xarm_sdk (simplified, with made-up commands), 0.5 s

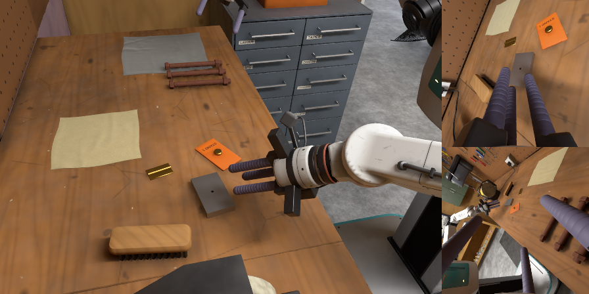R 599 -412 195, 44 84 -32, 87 -49 -9, 116. L 681 113 81, 65 -51 -56, -76 -50 -41, 31. Camera 836 569 569, -19 -74 -65, -97 22 2
right.set_servo_cartesian([598.8, -412.3, 194.9, -165.1, -70.6, 46.3])
right.set_gripper_position(850)
left.set_servo_cartesian([681.3, 112.9, 81.4, -143.8, -45.6, -84.1])
left.set_gripper_position(229)

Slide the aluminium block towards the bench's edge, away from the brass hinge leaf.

right.set_servo_cartesian([599.2, -412.5, 194.6, -165.3, -70.6, 46.5])
left.set_servo_cartesian([721.0, 81.5, 54.4, -143.8, -45.6, -84.1])
